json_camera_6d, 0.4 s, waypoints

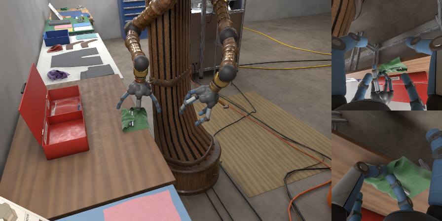R -155 -11 1413, -11 82 57, 0 57 -82, 0, tips 0 -12 176, 115 0 177, 0 8 175, -115 0 177. L 137 10 1288, -52 64 56, 38 76 -53, 119, tips 0 70 179, 70 0 179, 0 -69 179, -69 0 179. Base. Camera 1599, -3 -86 -51
{"right": {"position": [-0.155, -0.011, 1.413], "rotation": [0.994, 0.084, 0.064, 0.005, 0.573, -0.820], "gripper": 0.000, "thumb": [0.000, -0.012, 0.176], "index": [0.115, 0.000, 0.177], "middle": [0.000, 0.008, 0.175], "ring": [-0.115, 0.000, 0.177]}, "left": {"position": [0.137, 0.010, 1.288], "rotation": [0.767, 0.064, 0.639, 0.376, 0.762, -0.527], "gripper": 0.119, "thumb": [0.000, 0.070, 0.179], "index": [0.070, 0.000, 0.179], "middle": [0.000, -0.069, 0.179], "ring": [-0.069, 0.000, 0.179]}, "base": [0.000, 0.000, 0.000]}

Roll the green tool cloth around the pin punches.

{"right": {"position": [-0.154, -0.029, 1.424], "rotation": [0.995, 0.078, 0.066, 0.000, 0.644, -0.765], "gripper": 0.000, "thumb": [0.000, -0.007, 0.174], "index": [0.116, 0.000, 0.177], "middle": [0.000, 0.003, 0.172], "ring": [-0.115, 0.000, 0.177]}, "left": {"position": [0.137, 0.009, 1.288], "rotation": [0.766, 0.064, 0.639, 0.376, 0.762, -0.527], "gripper": 0.119, "thumb": [0.000, 0.069, 0.179], "index": [0.069, 0.000, 0.179], "middle": [0.000, -0.070, 0.179], "ring": [-0.069, 0.000, 0.179]}, "base": [0.000, 0.000, 0.000]}
